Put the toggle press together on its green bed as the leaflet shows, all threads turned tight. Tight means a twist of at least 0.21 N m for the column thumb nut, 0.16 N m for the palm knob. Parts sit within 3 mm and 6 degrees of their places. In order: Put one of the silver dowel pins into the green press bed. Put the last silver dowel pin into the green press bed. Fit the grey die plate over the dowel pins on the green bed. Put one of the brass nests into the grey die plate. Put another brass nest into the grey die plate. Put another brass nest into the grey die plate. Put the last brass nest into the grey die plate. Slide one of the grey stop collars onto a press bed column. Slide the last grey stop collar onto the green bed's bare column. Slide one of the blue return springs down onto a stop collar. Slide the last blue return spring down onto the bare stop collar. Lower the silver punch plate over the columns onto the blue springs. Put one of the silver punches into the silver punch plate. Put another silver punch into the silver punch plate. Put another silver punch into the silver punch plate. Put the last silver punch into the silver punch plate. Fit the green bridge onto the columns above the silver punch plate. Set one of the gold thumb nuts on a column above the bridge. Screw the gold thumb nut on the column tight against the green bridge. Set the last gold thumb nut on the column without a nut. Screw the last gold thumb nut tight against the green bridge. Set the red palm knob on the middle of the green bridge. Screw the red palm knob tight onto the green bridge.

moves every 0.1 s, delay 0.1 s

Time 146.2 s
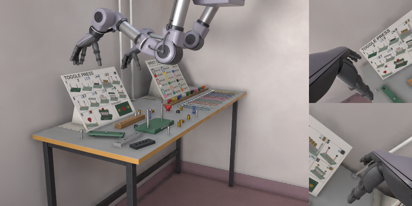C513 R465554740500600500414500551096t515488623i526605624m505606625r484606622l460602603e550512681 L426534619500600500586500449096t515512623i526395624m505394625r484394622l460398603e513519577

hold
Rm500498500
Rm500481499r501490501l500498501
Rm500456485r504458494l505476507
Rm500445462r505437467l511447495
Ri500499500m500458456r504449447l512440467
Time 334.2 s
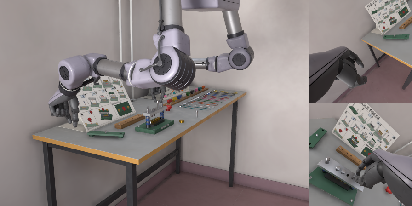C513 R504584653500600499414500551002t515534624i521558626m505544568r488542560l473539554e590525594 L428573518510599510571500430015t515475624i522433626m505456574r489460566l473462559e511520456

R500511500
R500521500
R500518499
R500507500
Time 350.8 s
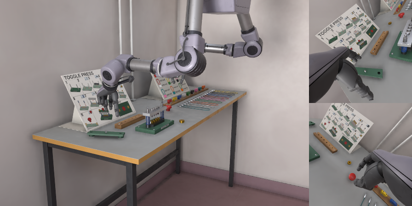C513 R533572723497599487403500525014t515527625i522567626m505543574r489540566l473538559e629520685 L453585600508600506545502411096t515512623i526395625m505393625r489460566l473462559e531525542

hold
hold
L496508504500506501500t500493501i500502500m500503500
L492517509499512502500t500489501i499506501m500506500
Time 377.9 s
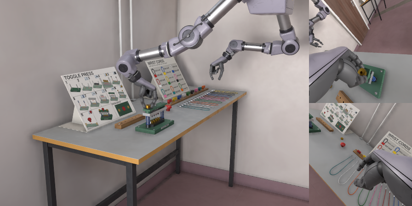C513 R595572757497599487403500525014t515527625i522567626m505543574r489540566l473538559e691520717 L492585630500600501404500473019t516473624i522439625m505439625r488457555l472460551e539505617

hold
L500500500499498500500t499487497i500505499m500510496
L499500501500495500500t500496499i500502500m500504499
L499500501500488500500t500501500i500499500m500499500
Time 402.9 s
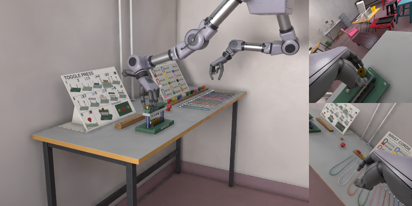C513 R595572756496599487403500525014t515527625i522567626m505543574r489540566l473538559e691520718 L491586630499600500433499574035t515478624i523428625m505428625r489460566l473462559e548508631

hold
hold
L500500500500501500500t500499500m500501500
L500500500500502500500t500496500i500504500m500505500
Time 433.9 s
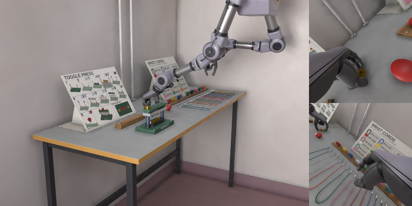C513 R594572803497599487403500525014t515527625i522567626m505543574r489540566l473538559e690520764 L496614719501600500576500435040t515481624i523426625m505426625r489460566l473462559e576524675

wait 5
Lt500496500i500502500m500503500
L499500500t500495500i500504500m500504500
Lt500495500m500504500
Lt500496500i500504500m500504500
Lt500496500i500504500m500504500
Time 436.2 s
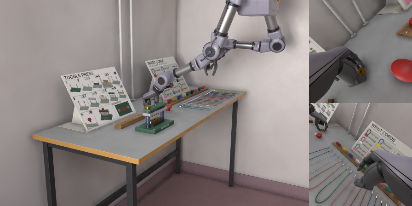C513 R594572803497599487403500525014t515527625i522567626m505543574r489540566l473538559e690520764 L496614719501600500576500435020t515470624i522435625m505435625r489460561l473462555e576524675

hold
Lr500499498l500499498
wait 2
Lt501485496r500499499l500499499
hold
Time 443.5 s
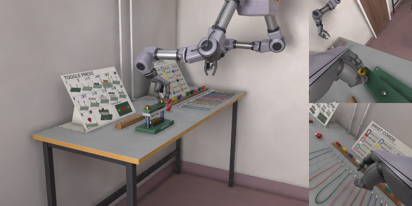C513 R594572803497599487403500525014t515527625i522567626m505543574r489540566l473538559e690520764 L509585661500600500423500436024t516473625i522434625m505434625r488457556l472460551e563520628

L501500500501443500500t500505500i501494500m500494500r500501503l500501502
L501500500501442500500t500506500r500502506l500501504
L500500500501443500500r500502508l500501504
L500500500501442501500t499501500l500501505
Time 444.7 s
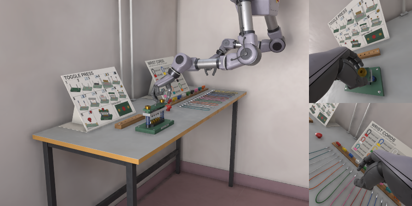C513 R594572803497599487403500525014t515527625i522567626m505543574r489540566l473538559e690520764 L509585660501600501600499493035t515478624i523428625m505428625r489460566l473462559e608527630

L499500500498443500500
L499499500499442500500
L500499500499442500500
L501499499498442499500
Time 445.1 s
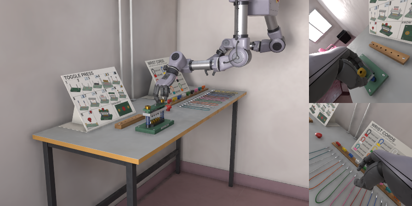C513 R594572804497599487403500525014t515527625i522567626m505543574r489540566l473538559e690520764 L509585660500600502564499577035t515478624i523428625m505428625r489460566l473462559e601530650

L500499500498441499500
L499499500499445499500
L500498499499466498500
hold
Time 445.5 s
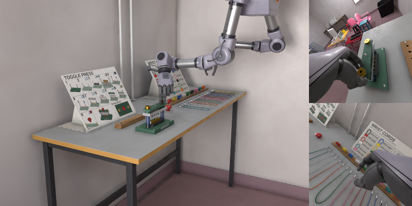C513 R594572804496599487403500525014t515527625i522567626m505543574r489540566l473538559e690520764 L509585660499600501487499599035t515478624i523428625m505428625r489460566l473462559e583529660

L501500500499498499500
hold
hold
hold
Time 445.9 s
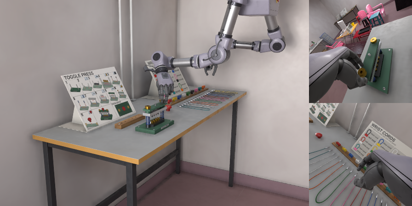C513 R594572803497599487403500525014t515527625i522567626m505543574r489540566l473538559e690520764 L509585660500600500475500597035t515478624i523428625m505428625r489460566l473462559e580528661

hold
Lt500497500i500503500m500503500
L500500500500502500500t500495500i500504500m500505500
Li500504500
L501500500500502500500t500496500i500504500m500505500
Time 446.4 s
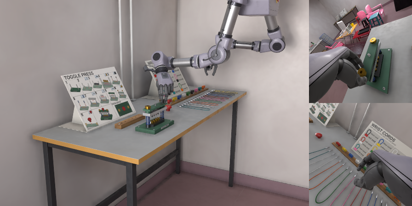C513 R594572803497599487403500525014t515527625i522567626m505543574r489540566l473538559e690520764 L509585660500600500477500597029t515475624i522431625m505432625r489460566l473462559e580528661

L500500500500503500500t500501500i500504500m500505500
L500500500500503500500t500501500i500504500
L500500500500503500500t500497500i500500499m500500499
L500500500500505500500t501489498i500502499m500502498r500500498l500500498
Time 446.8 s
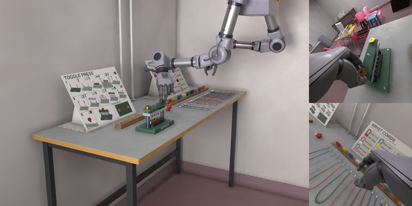C513 R594572803497599487403500525014t515527625i522567626m505543574r489540566l473538559e690520764 L509585660500600500480500598024t515475624i522435625m505436625r489460566l473462559e581528661

L500500500500511500500t501488497i500502499m500503498r500500497
L500500499500520500500t501493498i500502500m500503499l500500497
L500500499500536500500t500492498i500503499m500503499r500500497
L500500499500549500500t500491498i500504499m500504499r500500497l500500498
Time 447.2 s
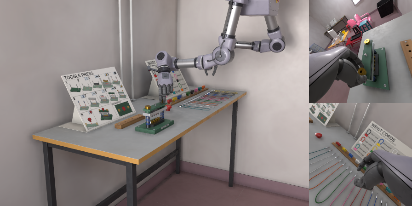C513 R594572804497599487403500525014t515527625i522567626m505543574r489540566l473538559e690520764 L509585660500600500504500600021t515472624i522435625m505436624r489460563l473462557e585529660

L500500500500555501500t500488497i500505499m500505499l500500498
L499500500500557501500t500486496i500506499m500505498r500500497l500500498
L499500499500558501500t501485496m500506498l500499498
L499500500501558501500t501484495i500507498r500499497l500499498
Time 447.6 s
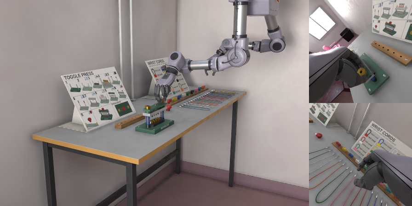C513 R595572803497599487403500525014t515527625i522567626m505543574r489540566l473538559e690520764 L509585661501600500575499567020t515471624i522436625m505437624r489459559l473462554e602530650

L500500500501557501500l500499498
L500500500501558501500r500499498l500499498
L499500500501558500500
L499499500501557500500
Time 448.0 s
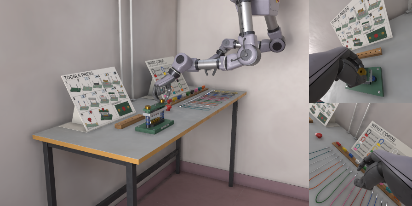C513 R594572803497599487403500525014t515527625i522567626m505543574r489540566l473538559e690520765 L509585661501600499599499488020t515471624i522436625m505437624r488458557l472461552e608527630

L500499500501556500500r500499499l500499499
L500500500502558500500
L499500500502558499500
L500500500501557499500
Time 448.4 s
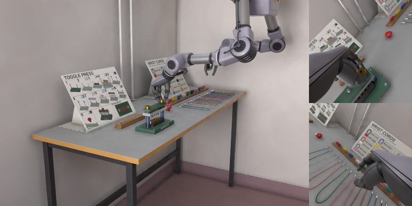C513 R594572803497599487403500525014t515527625i522567626m505543574r489540566l473538559e690520764 L509585660500600499558499419020t515471624i522436625m505437624r488457556l472460551e596519609

L500500501501558499500
L500499501501558499500
L500499501501559499500
L500500501500557499500
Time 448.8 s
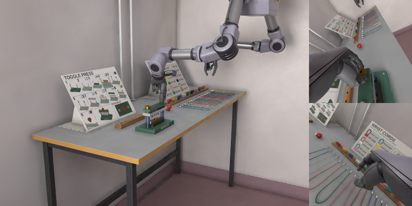C513 R594572803497599487403500525014t515527625i522567626m505543574r489540566l473538559e690520764 L509585660499600499478499402020t515471624i522436625m505437624r488457556l472460551e576516609

L500500501500557498500
L500499501500553498500
L500499501500535498500
hold
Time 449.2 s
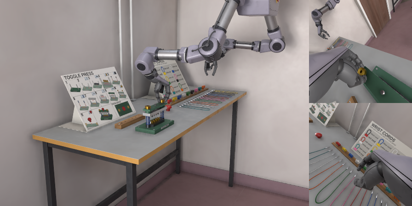C513 R594572803497599487403500525014t515527625i522567626m505543574r489540566l473538559e690520764 L509585660499600501416500446020t515471624i522436625m505437624r488457556l472460551e563520629

L501499501499503499500
hold
hold
L501500501500498500500t500488497i500505499m500504499
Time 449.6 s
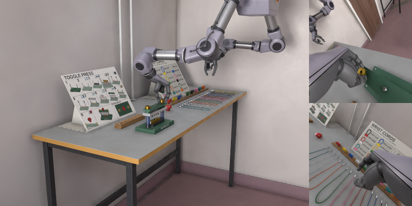C513 R594572803497599487403500525014t515527625i522567626m505543574r489540566l473538559e690520764 L509585660500600500413500451020t515471624i522436625m505437624r488457556l472460551e561520633

L501500501500495500500t500496499i500502499m500501499
L501499501500487500500t500501500i500499500m500499500
L500500501500478500500
L500500500500463500500i500498500m500499500
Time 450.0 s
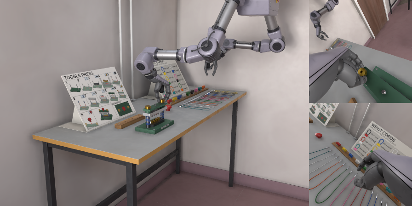C513 R594572803497599487403500525014t515527625i522567626m505543574r489540566l473538559e690520764 L509585661500600500420500440023t515474624i522435624m505437624r488457556l472460551e562520631

L500500500500450500500t501500500m500498500
L501500499501444500500t501502500i500497500m500497500
L501500500501442500500t500504500i500495500m500493500r500501503l500501502
L500500500501441501500i500495501m500494501r500502506l501502505
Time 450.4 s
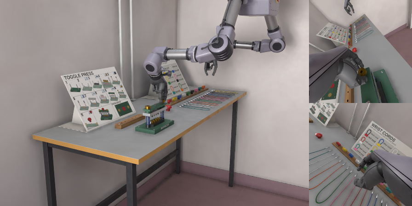C513 R594572803497599486403500525014t515527625i522567626m505543574r489540566l473538559e690520765 L509585661500600499480499402027t516475624i522432625m505434624r488457556l472460551e572517614

L500500501501441501500r500502508l501503506
L500500501501443501500l500502505
L500500501501442501500t500501500m500499500r500501504l500500504
L499499500500441502500
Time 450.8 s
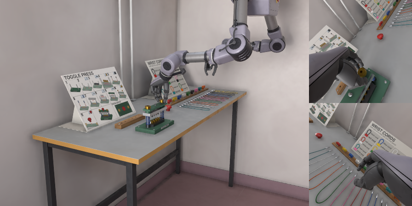C513 R594572803497599487403500525014t515527625i522567626m505543574r489540566l473538559e690520765 L509585661502600500560499420034t515478624i523428625m505429625r489460564l473463557e590517606

L499499500499442502500r500500502l500500502
L499500500499442501500
L500501501499442501500
L499500501499442501500
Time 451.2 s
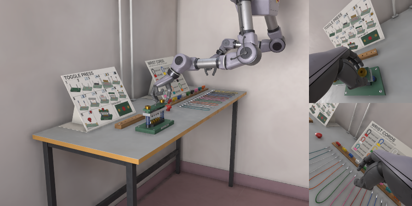C513 R594572803497599487403500525014t515527625i522567626m505543574r489540566l473538559e690520764 L509585660501600501600499492035t515478624i523428625m505428625r489460566l473463560e607525624

L500500500498441500500
L499500500498441500500
L499499500498442500500
L499499500498442500500
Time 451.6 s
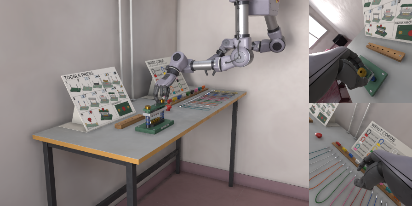C513 R594572803497599487403500525014t515527625i522567626m505543574r489540566l473538559e690520764 L509586660500600501572499570035t515478624i523428625m505428625r489460566l473463560e605530646

L500499499499441499500
L500500500499441499500
L500499500499446499500
L500498500498465499500
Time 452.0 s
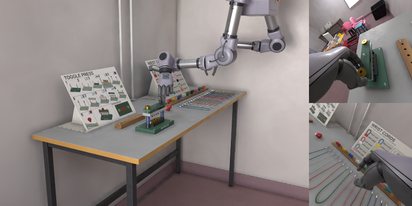C513 R594572803497599487403500525014t515527625i522567626m505543574r489540566l473538559e690520764 L509586660499600501495499600035t515478624i523428625m505428625r489460566l473463560e588530659

hold
hold
L500500500500499499500
hold
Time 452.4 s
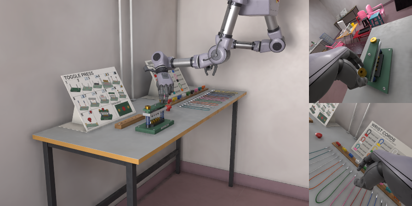C513 R594572803497599487403500525014t515527625i522567626m505543574r489540566l473538559e690520764 L509585660500600500475500597035t515478624i523428625m505428625r489460566l473463560e580528661

hold
L501500500500501500500t500499500i500502500m500502500
L500500500500502500500t500496500i499505500m500505500
L500500500500503500500i499505500
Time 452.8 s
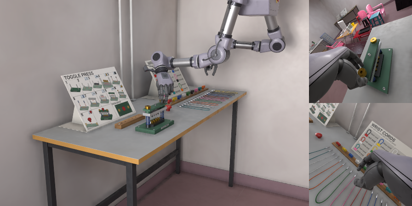C513 R594572803497599487403500525014t515527625i522567626m505543574r489540566l473538559e690520764 L509585660500600500475500597034t515478624i523429625m505429625r489460566l473463560e580528661

L500500500500503500500t500496500i499505500m500505500
L500500500500503500500t500497500i500505500m500505500
L500500500500502500500t500497500
L500500500500503500500t500496500
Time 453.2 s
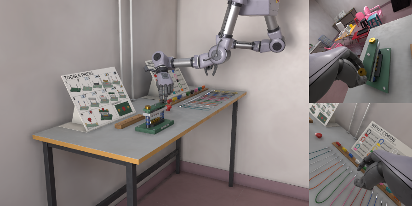C513 R594572803497599487403500525014t515527625i522567626m505543574r489540566l473538559e690520764 L509585660500600500479500598023t515474624i522436626m505435625r489460566l473463560e581528661

L500500500500505500500i500503499m500502499
L500501500500511500500t501490497i500506498m500505498r500500497l500500498
L500501500500520500500t501484495i499509497m500508496
L500501500501536500500m500507497r500500497l500500497
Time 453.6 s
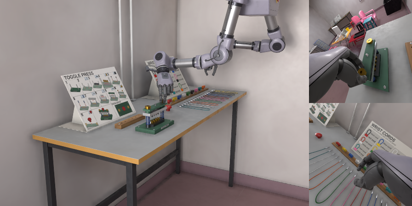C513 R594572803497599487403500525014t515527625i522567626m505543574r489540566l473538559e690520764 L509585660500600500492500600020t516472624i522437625m505437625r489460565l473463559e583529660

L500500500501550500500t501483495i499509497m500509497r500500497
L501500500500556501500r500500497l500500498
L500500500500557501500r500500497l500500498
L500500500500558501500t500483495r500500497l500500498
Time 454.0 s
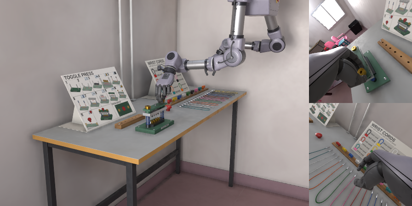C513 R594572803497599487403500525014t515527625i522567626m505543574r489540566l473538559e690520764 L509585661501600500558499581019t516471624i522438625m505437625r489460561l473463556e597530654

L500500500501559501500
L501500500501558501500t500484495i499508498m500507497r500499497l500499498
L501500499501558501500
L500500499501558500500t500485496i499507498l500499498
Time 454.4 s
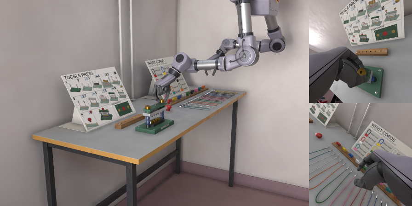C513 R594572803497599487403500525014t515527625i522567626m505543574r489540566l473538559e690520765 L509585661501600500598499520019t516472624i522438625m505437625r488460558l473462554e608528636

L500500499501558500500t500486496r500499499l500499498
L500500499501557500500m500506498
L500500499501558500500t500487496i500506498r500498499l500499499
L500500499501558499500l500499499
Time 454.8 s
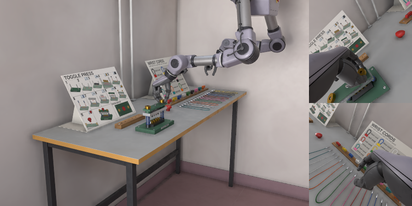C513 R594572803497599487403500525014t515527625i522567626m505543574r489540566l473538559e690520764 L509586661500600499574499432019t516472624i522438625m505437625r488458556l472461551e601522614

L500500499501557499500
L499500499501557499500t500486496
L499500499501558499500t500484496i499508498m500507497
L499500500501558499500t500483495m500508497
